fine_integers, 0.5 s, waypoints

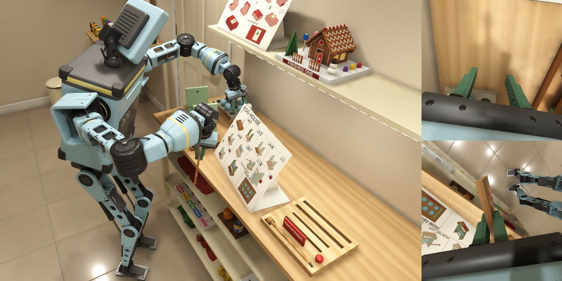R 457 -216 216, -14 11 -98, -99 -7 13, 9. L 585 350 121, 26 -9 -96, -88 -42 -20, 53. Base. Camera 630 -1192 999, -11 81 -58, 99 14 1
45682,-21564,21622,22699,-21285,-2750,860,58456,35045,12134,-25599,16490,-4122,5329,0,0,0

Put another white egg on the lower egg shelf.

45674,-21535,21664,22698,-21285,-2765,0,61826,47152,10874,-30177,7043,-4355,5329,6,7,1
